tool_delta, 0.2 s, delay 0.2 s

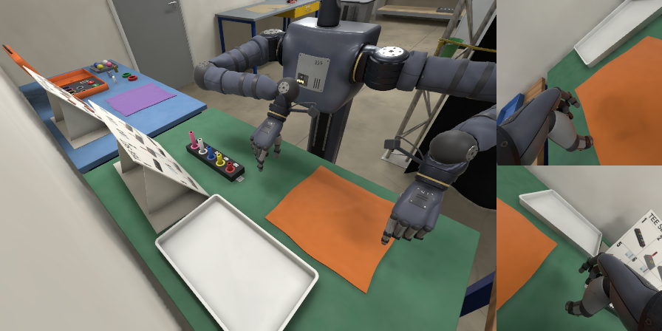R 35 492 539, 0 100 0, -67 0 -74, 42, tips 15 8 124, 15 86 126, 6 44 74, -10 40 66, -22 39 60. L 318 512 294, 0 100 0, 68 0 74, 42, tips 15 -7 125, 15 -86 126, 6 -43 75, -10 -40 66, -21 -39 60. Base. Camera 1401, -4 68 73, 100 6 0

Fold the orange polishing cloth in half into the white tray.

R588483524500500503500t500499500i500500500m500500500r500500500l501500500 L495504522500501504501t500500500i500500500m500500500r500501500l500500500 B500500500
